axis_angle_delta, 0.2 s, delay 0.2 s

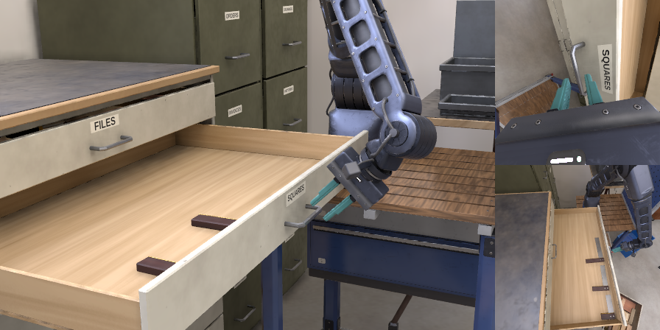R 22 532 904, 71 0 -70, 70 0 71, 28. Camera -384 1650 1328, 44 -86 -27, -89 -45 -2

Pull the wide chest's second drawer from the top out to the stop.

position: -4.2 0.0 4.1; rotation: 0.12 0.90 -0.41 0.1; gripper: 7.0
